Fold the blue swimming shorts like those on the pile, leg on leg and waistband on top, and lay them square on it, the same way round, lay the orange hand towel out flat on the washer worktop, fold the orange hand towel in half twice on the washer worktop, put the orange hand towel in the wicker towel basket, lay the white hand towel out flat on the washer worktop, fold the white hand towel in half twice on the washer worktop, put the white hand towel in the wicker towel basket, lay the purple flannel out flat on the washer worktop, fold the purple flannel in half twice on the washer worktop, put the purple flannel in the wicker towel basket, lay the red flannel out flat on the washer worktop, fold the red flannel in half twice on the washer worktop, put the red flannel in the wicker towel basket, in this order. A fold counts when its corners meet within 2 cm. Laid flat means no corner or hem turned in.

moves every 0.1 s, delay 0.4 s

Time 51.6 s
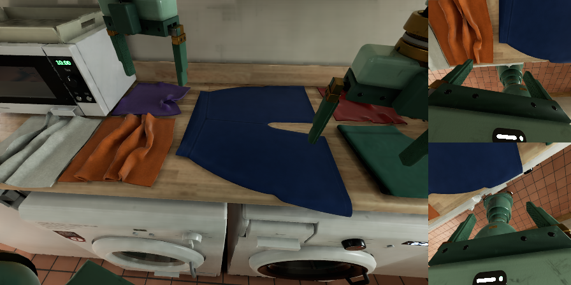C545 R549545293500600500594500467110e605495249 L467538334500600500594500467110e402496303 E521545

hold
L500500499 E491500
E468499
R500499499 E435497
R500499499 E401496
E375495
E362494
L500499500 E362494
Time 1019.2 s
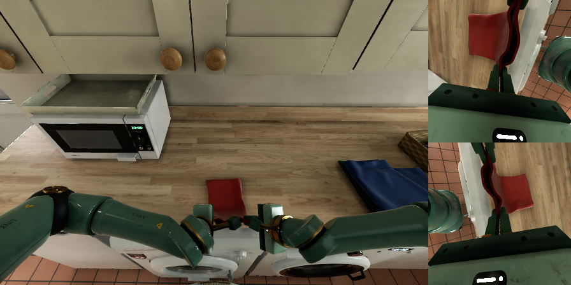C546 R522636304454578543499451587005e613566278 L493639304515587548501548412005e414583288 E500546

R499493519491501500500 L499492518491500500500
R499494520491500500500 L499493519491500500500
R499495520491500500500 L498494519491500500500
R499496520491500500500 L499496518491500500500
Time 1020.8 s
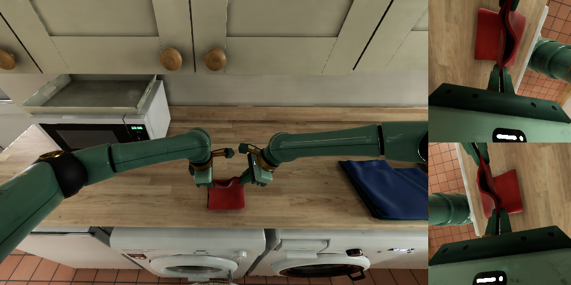C546 R520636337455589501499499600005e593551300 L492637334515599501501501400005e422571298 E500546

R499516510494500500500 L500514507494500500500
R499515509495500500500 L500512506495500500500
R500513507496500500500 L500510504496499500500
R500510505497500500500 L500508502497500500500
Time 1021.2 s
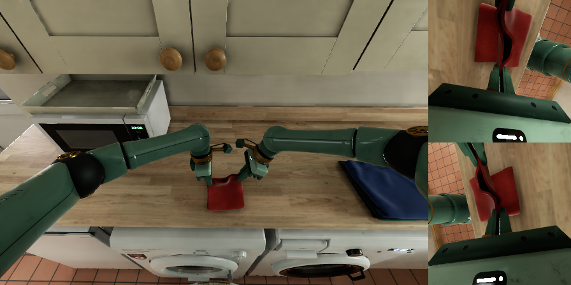C546 R519642343455589490499511599005e584559302 L491643339515598489501488401005e431573299 E500546

R500507502498501500500 L500506501498500500500
R500503501
R500501500
hold
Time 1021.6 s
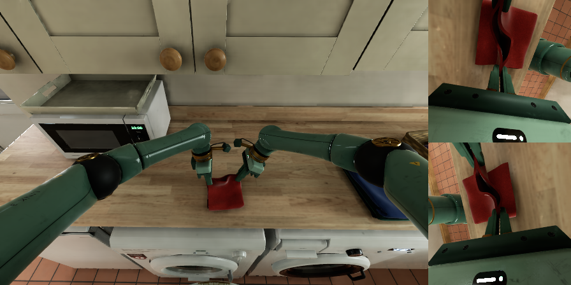C546 R519649347455588483499518598005e575566302 L491648341516597482501481402005e438574298 E500546

hold
R500501499 L500500500
R501502499 L501501500
R501504499 L502502499
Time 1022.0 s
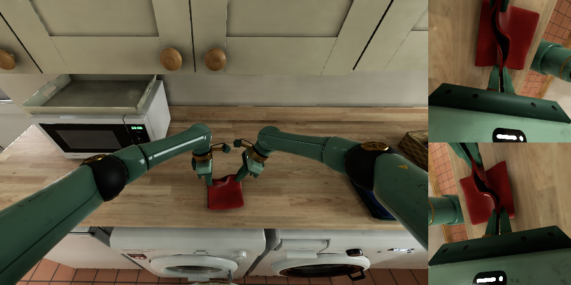C546 R519650348454587483500519598005e574566302 L491649341515597481501480402005e439574298 E500546

R501505500 L502502499
R502504500499500500500 L502501499
R502504499 L503501499
R503504499 L504501499
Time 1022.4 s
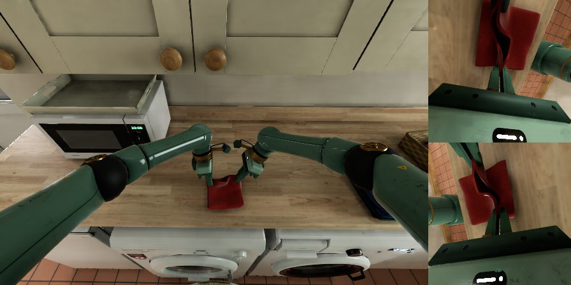C546 R519651347454587483499519598005e573567302 L492650342515597481501480402005e440574298 E500546

R504504499 L504501500
R504503499 L504501500
R504503499 L505501499
R504503500 L505501499
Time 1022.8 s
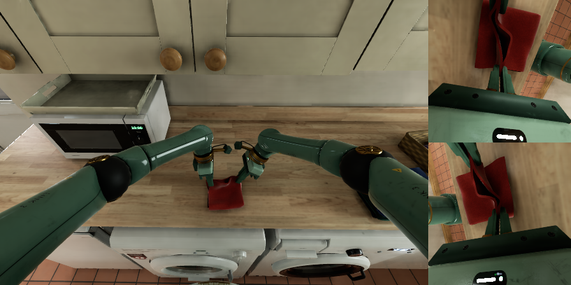C546 R520653347454587482499519598005e572569301 L493650341515597481501480402005e442574298 E500546

R504503499 L504501499
R503503499 L503501499
R503503499 L503500499
R503502499 L503500500
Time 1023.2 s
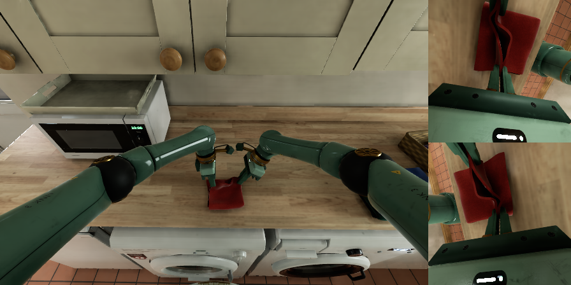C546 R522655347454587482499519598005e572570301 L495651342516597481501480402005e445574298 E500546

R502501500 L502500500
hold
R500500499
hold
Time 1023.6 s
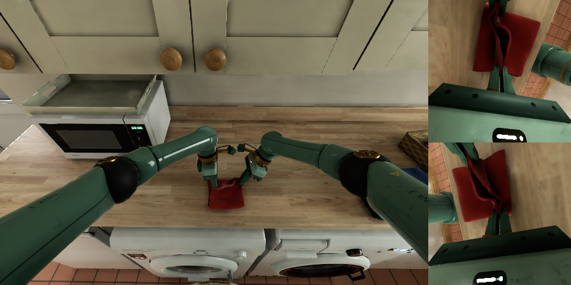C546 R523656347454587482499519598005e572571300 L496652342516597481501480402005e447574298 E500546

L500499499499500500500
hold
hold
R500498501500500499510
R500495502500500499518
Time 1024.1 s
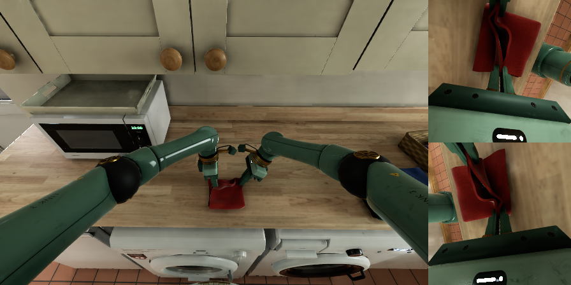C546 R523656347454587482499519598005e572571300 L497652342515597481501480402005e447574298 E500546

R500493503501499498500
R500492503502499496506
R500491504503499495500
R499491503503499494500
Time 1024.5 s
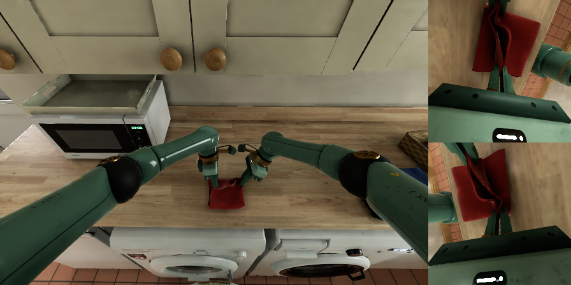C546 R523656348455588483499519598023e572570301 L497652342515597480501480402005e448574298 E500546

R500492503503499493500
R500492503503499493500
R500492502503499493500
R501493502503499493500
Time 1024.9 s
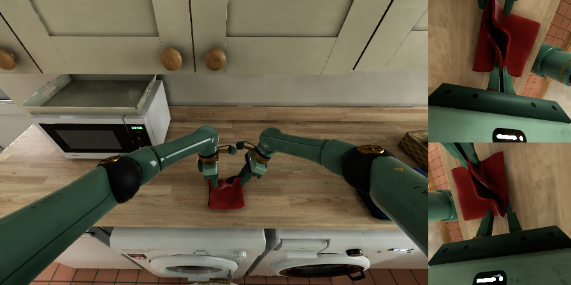C546 R523653349460590485499516599029e573566302 L497652342515597480501480402005e448574298 E500546

R501494502503499494500
R500494502503500494500
R500496501502500496500
R500497500501499497500
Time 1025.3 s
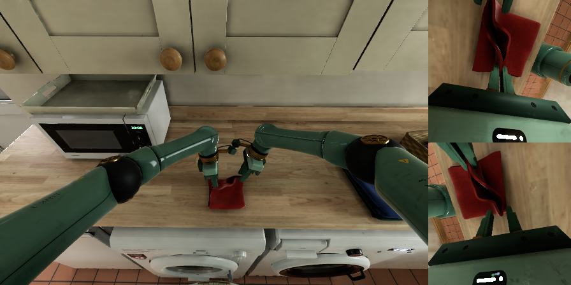C546 R523650350470595489499512599029e573561304 L497652342515597480501480402005e448574298 E500546

hold
hold
hold
R501500499501500499490
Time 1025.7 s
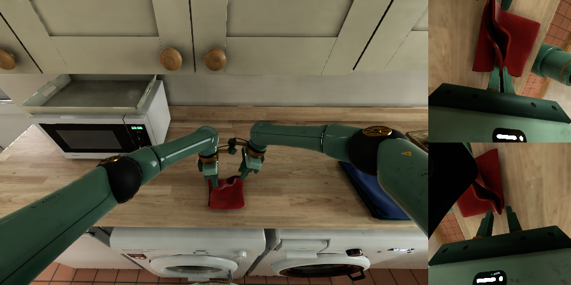C546 R524648351477597492500508600029e572558305 L497652342515597480501480402005e448574298 E500546

R502500498502500498480
R502501498502500497500
R501502498502500496493
R501503499
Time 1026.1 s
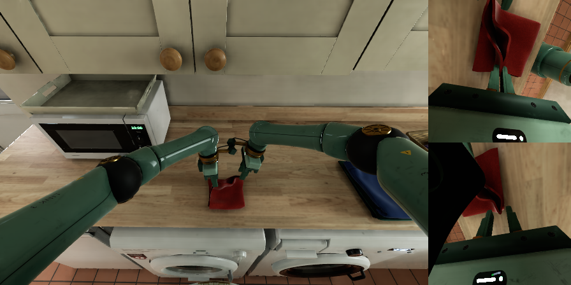C546 R524648351478597492499508600029e572558305 L497652342515597480501480402005e448574298 E500546

R501504500501500498500
R500505499500500498500
R500505499
R500504500
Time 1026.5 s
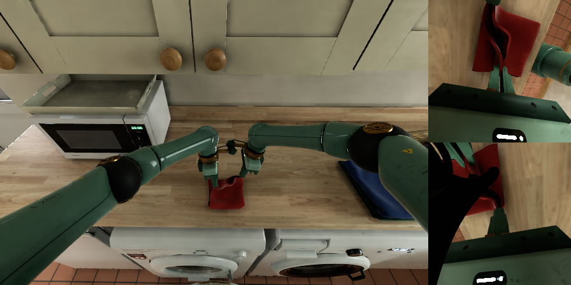C546 R524649350483598495499505600000e572557306 L497652342515597480501480402005e448574298 E500546

R500504500
R500504500
R500504501
R500504501
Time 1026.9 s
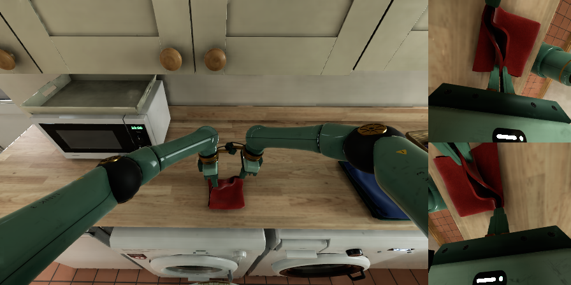C546 R525651350485599495499505600000e571559306 L497652342515597480501480402005e448574298 E500546

R500503500
R500502500
R500502500
R500501500
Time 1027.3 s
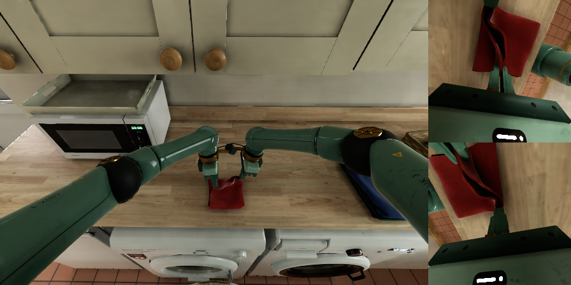C546 R524653351485599495499505600000e569560305 L497652342515597480501480402005e448574298 E500546

hold
hold
hold
R501501500
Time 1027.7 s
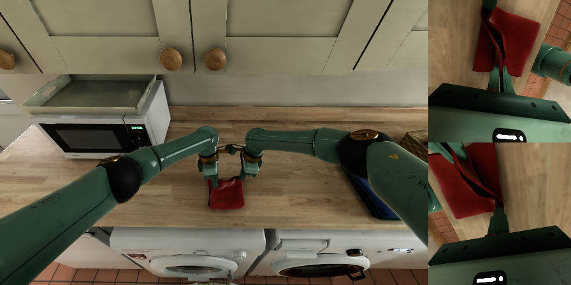C546 R525654351485599495499505600000e569561305 L497652342515597480501480402005e448574298 E500546

R502502500
R502503499
R503502499
R504502499
R504501500
R503501500
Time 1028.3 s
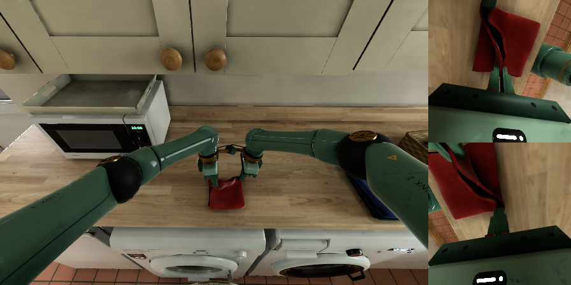C546 R525655351485599495499505600000e569562305 L497652342515597480501480402005e448574298 E500546

R503501499
R503502499
R503502499
R503502499
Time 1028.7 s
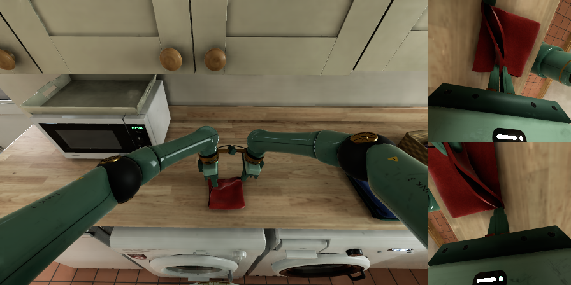C546 R527656351485599495499505600000e569562304 L497652342515597480501480402005e448574298 E500546

R503502499
R503502500
R502502500
R501502499
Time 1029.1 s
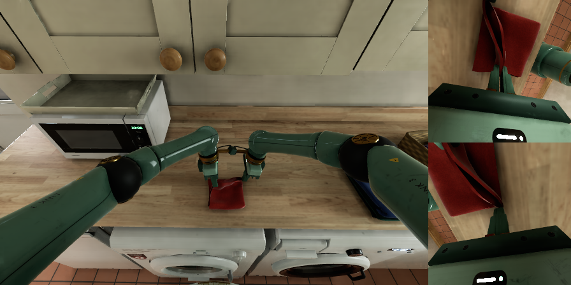C546 R528657351485599495499505600000e570563304 L497652342515597480501480402005e448574298 E500546

R501502499
hold
hold
hold
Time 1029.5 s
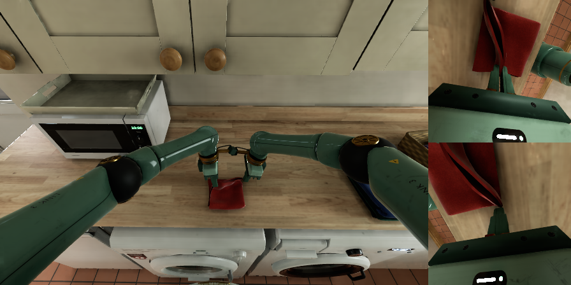C546 R529658351485599495499505600000e570564304 L497652342515597480501480402005e448574298 E500546

L498500501500500500500
L496501502501500500500
L494501504
L494502504501500499500
L495503505502500499500
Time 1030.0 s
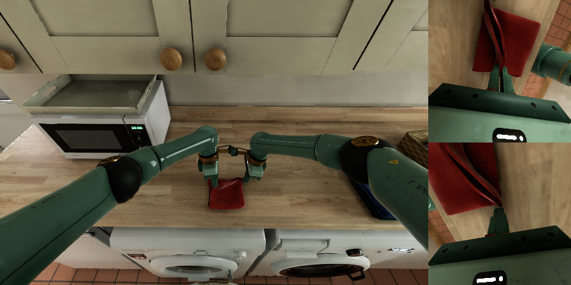C546 R529658351485599495499505600000e570564304 L496652342515597480501480402005e448574298 E500546

L495504505503500499500
L496504505
L497504504502500500500
L498503503502499500500
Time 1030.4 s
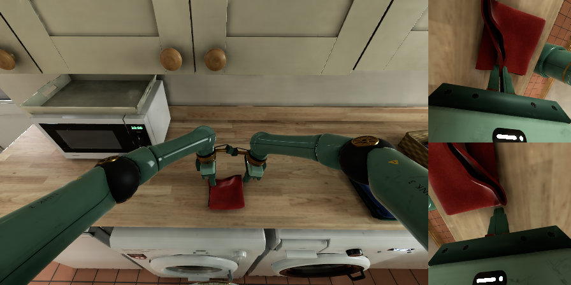C546 R529658351485599495499505600000e570564304 L494653344516597483501482402005e446574298 E500546

L498502502
hold
hold
L500500499
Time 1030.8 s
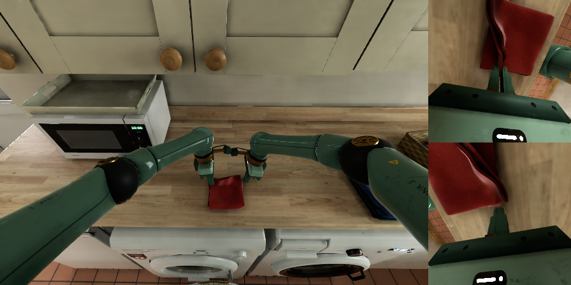C546 R529658351485599495499505600000e570564304 L493654346517598486501485401005e446575297 E500546

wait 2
L500500497
L499500495501500500516
L499498499503501500500
L499495505505500500511
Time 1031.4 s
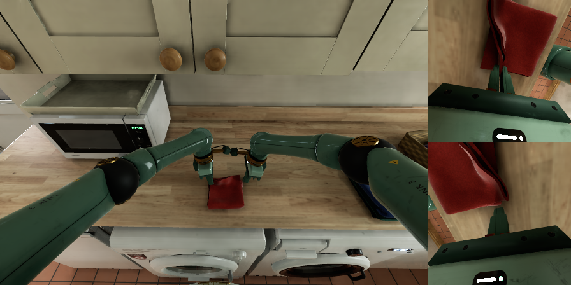C546 R529658351485599495499505600000e570564304 L492655346517598486501486401005e446575297 E500546

L500493508506500500500
L500493509507500501510
L500492508508500501500
L500491507508500501500
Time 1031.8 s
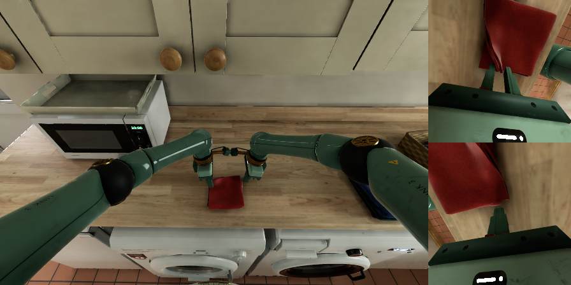C546 R529658351485599495499505600000e570564304 L492654346517598489501489401032e442576297 E500546

L499491507508500502500e490493504
L499491506508500503500
L497492506507500503500
L497493505507500502496
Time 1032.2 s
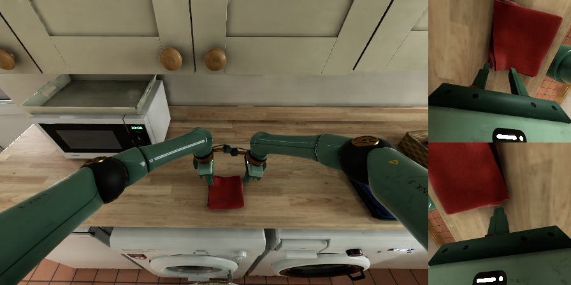C546 R529658351485599495499505600000e570564304 L492652349516599498501498400042e439575298 E500546

L495495504506499502500
L494498503506499503494
L493500503505500503500
L492501502505500502494
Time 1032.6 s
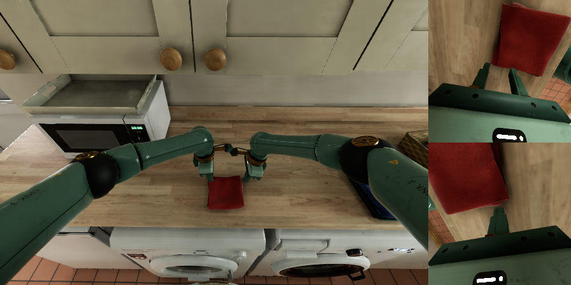C546 R529658351485599495499505600000e570564304 L491648352512599510501510401039e434572299 E500546

L491501502505499502500
L490502501504499502496
L489503501504500503500
L490504500504500502500
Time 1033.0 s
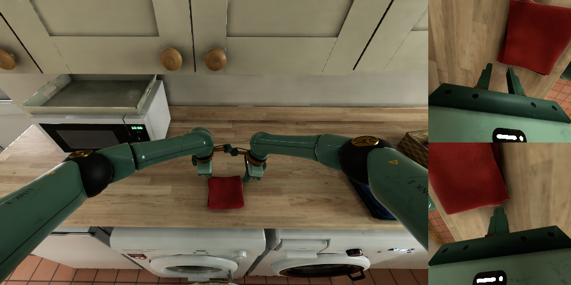C546 R529658351485599495499505600000e570564304 L489647354508598519501519402026e430572299 E500546

L492504500503500501500
L494503500502499501500
hold
L500500499500500500497
